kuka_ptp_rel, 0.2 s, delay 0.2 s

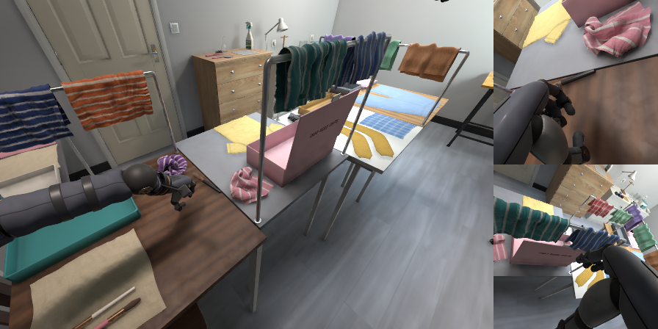R joints 157 54 -103 73 -77 106 -161, 433 -389 1377, 0 0 -100, 100 0 0, 96, tips 15 -12 123, 21 106 124, 4 106 125, -13 107 122, -28 104 102. L joints 81 43 -94 102 58 -52 42, 578 120 850, -1 0 -100, -89 46 1, 14, tips 17 -27 107, 17 -68 107, 7 -43 74, -10 -40 66, -21 -39 59. Torso joints 636. Base. Head -9 40. Camera 134 -13 1358, 76 -12 -64, -16 -99 0

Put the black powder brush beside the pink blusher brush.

R: PTP_REL {A1 0.01, A2 0.07, A3 0.00, A4 0.11, A5 0.00, A6 -0.01, A7 0.04}
L: PTP_REL {A1 -0.94, A2 -5.53, A3 1.00, A4 -11.28, A5 9.43, A6 2.32, A7 -14.47}
L: GRIP(13.8)
